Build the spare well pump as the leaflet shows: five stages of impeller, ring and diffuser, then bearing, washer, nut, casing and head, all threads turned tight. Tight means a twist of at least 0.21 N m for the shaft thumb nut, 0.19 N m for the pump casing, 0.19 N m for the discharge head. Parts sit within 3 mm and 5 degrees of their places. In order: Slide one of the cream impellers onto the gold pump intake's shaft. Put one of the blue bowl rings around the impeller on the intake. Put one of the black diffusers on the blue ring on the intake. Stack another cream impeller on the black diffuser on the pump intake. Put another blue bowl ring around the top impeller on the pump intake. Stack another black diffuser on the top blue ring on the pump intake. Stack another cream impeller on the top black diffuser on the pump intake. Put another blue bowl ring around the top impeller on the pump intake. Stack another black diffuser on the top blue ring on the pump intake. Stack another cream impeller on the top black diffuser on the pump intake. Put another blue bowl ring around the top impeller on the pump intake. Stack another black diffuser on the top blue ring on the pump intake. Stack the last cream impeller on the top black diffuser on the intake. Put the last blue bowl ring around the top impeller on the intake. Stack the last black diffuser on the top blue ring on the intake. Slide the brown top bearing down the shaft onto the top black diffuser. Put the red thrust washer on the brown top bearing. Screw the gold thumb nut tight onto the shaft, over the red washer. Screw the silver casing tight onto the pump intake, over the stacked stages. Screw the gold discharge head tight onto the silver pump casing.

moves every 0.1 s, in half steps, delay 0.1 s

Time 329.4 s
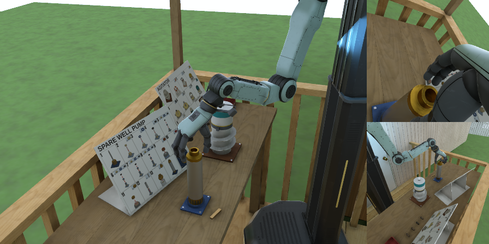C530 R504685514500600499409500458076t519509648i531603650m508604650r487548580e596655580

R500404500
R500400500
R498412500502500499500
R498444501
R500474500
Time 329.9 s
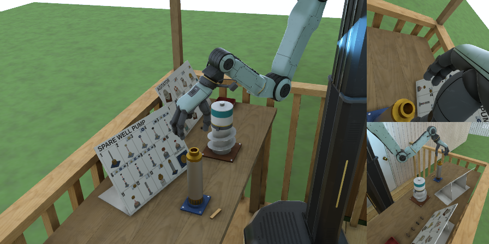C530 R504661514500600499409500458076t519509648i531603650m508604650r487548580e588651575

R500490500
hold
hold
hold
hold
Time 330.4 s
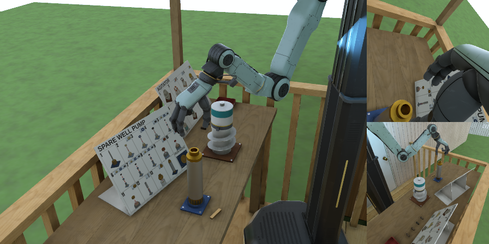C530 R504659515500600500409500458076t519509648i531603650m508604650r487548580e586650574

hold
hold
hold
hold
hold
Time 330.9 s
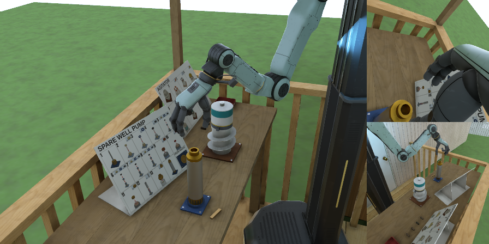C530 R504659515500600500409500458076t519509648i531603650m508604650r487548580e586650574

done
